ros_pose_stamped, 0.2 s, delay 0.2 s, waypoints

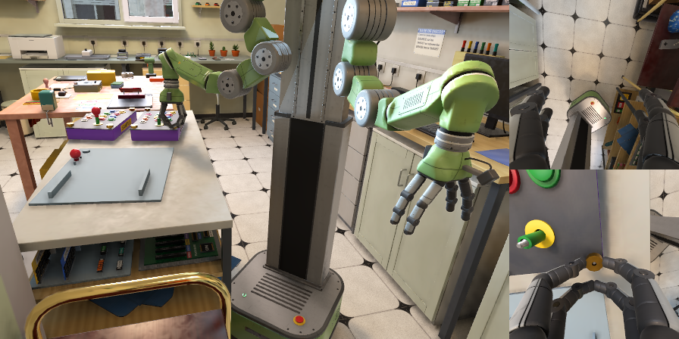R 100 -512 71, 12 7 -99, -50 87 0, 18, tips 19 -16 145, 18 18 146, -18 4 141, -18 -5 141. L 417 462 138, 0 0 -100, 79 -62 0, 126, tips 18 74 147, 18 -74 147, -18 -74 147, -18 74 147. Base. Camera 1109 442 494, -80 -45 -41, -50 86 3
right_pose: {position: {x: 0.1002, y: -0.5118, z: 0.0713}, orientation: {x: -0.257, y: 0.964, z: 0.019, w: 0.065}}
right_gripper: {position: 0.0176}
right_thumb: {thumb_x: 0.0190, thumb_y: -0.0161, thumb_z: 0.1453}
right_index: {index_x: 0.0184, index_y: 0.0176, index_z: 0.1457}
right_middle: {middle_x: -0.0184, middle_y: 0.0042, middle_z: 0.1406}
right_ring: {ring_x: -0.0184, ring_y: -0.0046, ring_z: 0.1408}
left_pose: {position: {x: 0.4168, y: 0.4617, z: 0.1385}, orientation: {x: -0.899, y: -0.438, z: 0.001, w: 0.000}}
left_gripper: {position: 0.1261}
left_thumb: {thumb_x: 0.0184, thumb_y: 0.0740, thumb_z: 0.1466}
left_index: {index_x: 0.0184, index_y: -0.0741, index_z: 0.1465}
left_middle: {middle_x: -0.0184, middle_y: -0.0741, middle_z: 0.1465}
left_ring: {ring_x: -0.0184, ring_y: 0.0741, ring_z: 0.1465}
base: {forward: 0.0000, left: 0.0000, turn_left: 0.000}

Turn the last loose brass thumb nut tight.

right_pose: {position: {x: 0.1006, y: -0.5140, z: 0.0719}, orientation: {x: -0.193, y: 0.979, z: 0.015, w: 0.066}}
right_gripper: {position: 0.0029}
right_thumb: {thumb_x: 0.0188, thumb_y: 0.0259, thumb_z: 0.1158}
right_index: {index_x: 0.0184, index_y: -0.0383, index_z: 0.0967}
right_middle: {middle_x: -0.0184, middle_y: -0.0366, middle_z: 0.1032}
right_ring: {ring_x: -0.0184, ring_y: 0.0364, ring_z: 0.1034}
left_pose: {position: {x: 0.4166, y: 0.4618, z: 0.1384}, orientation: {x: -0.899, y: -0.438, z: 0.000, w: -0.002}}
base: {forward: 0.0000, left: 0.0001, turn_left: 0.000}
